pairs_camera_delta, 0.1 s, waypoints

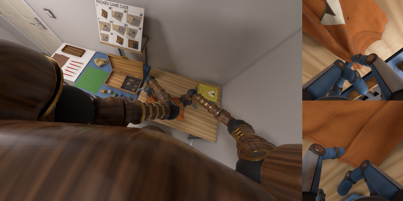R 360 40 1149, 0 36 93, 33 -88 34, 65, tips 0 -42 179, -26 0 114, 0 43 179, -145 0 158. L -11 -65 1146, -1 41 91, -33 86 -39, 2, tips 0 9 177, -26 0 114, 1 -13 179, -140 0 160. Base. Head 18 69. Camera 1127, 0 -36 -93

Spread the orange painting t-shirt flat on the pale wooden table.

R: position x=+0 y=+3 z=+8 rotation rx=+0.3 ry=+0.0 rz=-0.2 grip=+1 thumb thumb_x=+0 thumb_y=+0 thumb_z=+0 index index_x=+0 index_y=+0 index_z=+1 middle middle_x=+0 middle_y=+1 middle_z=+1 ring ring_x=-1 ring_y=+0 ring_z=-1 | L: position x=+0 y=+0 z=+0 grip=-2 thumb thumb_x=+0 thumb_y=-6 thumb_z=-3 index index_x=+0 index_y=+0 index_z=+1 middle middle_x=+0 middle_y=+7 middle_z=-4 ring ring_x=+1 ring_y=+0 ring_z=+1 | base forward=+0 left=+0 turn_left=+0.0
